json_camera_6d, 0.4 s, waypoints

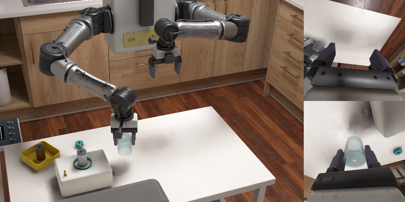R -101 143 1600, -2 85 52, -100 1 -5, 53. L 51 -115 1695, -1 85 53, 94 -17 30, 94. Camera 1064, 1 -85 -53
{"right": {"position": [-0.101, 0.143, 1.600], "rotation": [0.050, 0.523, -0.851, -0.999, 0.013, -0.051], "gripper": 0.053}, "left": {"position": [0.051, -0.115, 1.695], "rotation": [-0.346, -0.499, 0.795, 0.938, -0.172, 0.300], "gripper": 0.094}}

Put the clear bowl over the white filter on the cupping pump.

{"right": {"position": [-0.170, 0.065, 1.484], "rotation": [0.050, 0.524, -0.850, -0.999, 0.011, -0.052], "gripper": 0.049}, "left": {"position": [0.050, -0.115, 1.695], "rotation": [-0.346, -0.499, 0.795, 0.938, -0.172, 0.300], "gripper": 0.094}}
